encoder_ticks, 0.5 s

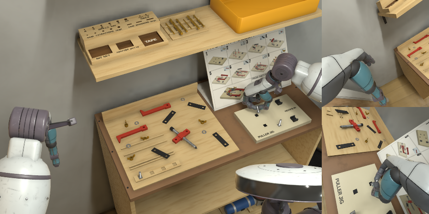R joints 125 69 -80 109 91 -76 -1, 696 -347 56, -17 -18 -97, 75 62 -24, 0, tips 24 44 133, 27 68 135, 9 55 81. L joints 143 79 -68 106 87 -93 26, 643 495 318, 0 0 -100, -100 0 0, 119, tips 22 14 152, 30 -130 154, 6 -130 154. Torso joints 282. Base. Camera -136 444 1195, 64 -26 -72, -40 -92 -2
3471,2834,1138,3284,3084,1185,2042,0,24,44,133,27,68,135,9,55,81,3675,2952,1269,3254,3039,992,2342,119,22,14,152,30,-130,154,6,-130,154,282,0,0,2048

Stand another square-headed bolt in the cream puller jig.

3461,2820,1129,3278,3067,1173,2053,0,24,48,131,28,65,133,9,54,82,3675,2952,1269,3253,3039,992,2342,119,22,14,152,30,-130,154,6,-130,154,282,0,0,2048
